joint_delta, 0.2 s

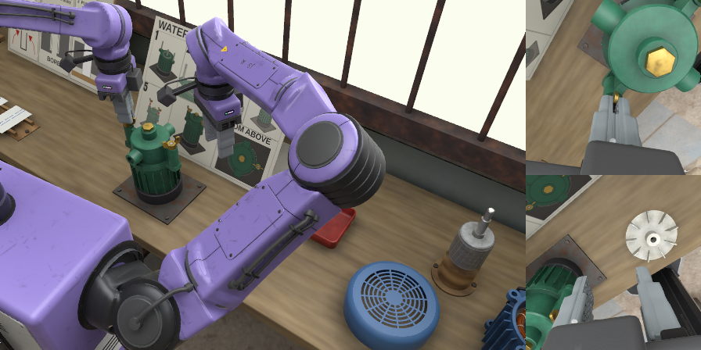R joints 138 35 61 108 97 97 -117, 435 -110 226, 0 0 -100, -53 -85 0, 44. L joints 129 39 65 110 -31 -99 22, 441 122 196, 0 0 -100, -94 -33 0, 3. Torso joints 675. Base. Camera -149 -490 863, 62 30 -72, 46 -89 2

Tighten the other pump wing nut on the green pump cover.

R495486507493504497510500 L503499496500501503513527 B500500500
